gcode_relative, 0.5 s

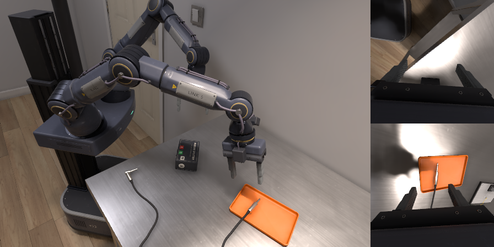R 705 -346 109, 28 -20 -94, 88 -35 33, 70. L 494 -19 105, 1 -14 -99, 100 7 0, 110. Camera 574 -810 616, -11 80 -60, 98 18 6

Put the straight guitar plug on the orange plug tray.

T1 G91 G1 X-3.3 Y2.8 Z7.1
